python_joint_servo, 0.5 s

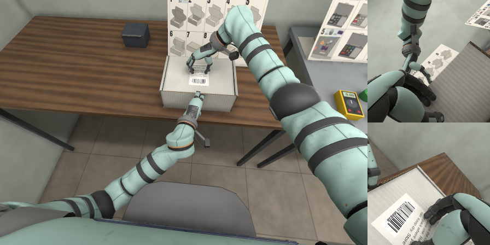R joints 73 11 -22 41 99 -100 -34, 599 -3 122, -2 1 -100, -1 100 1, 40, tips 13 13 104, 18 66 105, 3 66 105. L joints 13 6 -43 109 -36 -54 69, 474 -11 83, 69 -13 -71, -70 13 -71, 20, tips 12 -23 105, 18 -56 105, 3 -56 105. Torso joints 242. Base. Head 6 54. Camera 128 7 568, 47 6 -88, 10 -100 -1
right.servo_j([1.277, 0.185, -0.389, 0.720, 1.730, -1.739, -0.587])
right.gripper.move(0.040)
right.move_thumb(0.013, 0.013, 0.104)
right.move_index(0.018, 0.066, 0.105)
right.move_middle(0.003, 0.066, 0.105)
left.servo_j([0.223, 0.101, -0.754, 1.899, -0.636, -0.939, 1.208])
left.gripper.move(0.020)
left.move_thumb(0.012, -0.023, 0.105)
left.move_index(0.018, -0.056, 0.105)
left.move_middle(0.003, -0.056, 0.105)
torso.move(0.242)
base.move(0.000, 0.000, 0.000)
head.move(0.098, 0.949)

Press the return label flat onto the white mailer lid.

right.servo_j([1.280, 0.182, -0.390, 0.708, 1.729, -1.738, -0.592])
right.gripper.move(0.041)
right.move_middle(0.003, 0.067, 0.106)
left.servo_j([0.244, 0.099, -0.738, 1.878, -0.618, -0.932, 1.202])
left.gripper.move(0.021)
left.move_thumb(0.013, -0.023, 0.105)
left.move_middle(0.003, -0.059, 0.106)
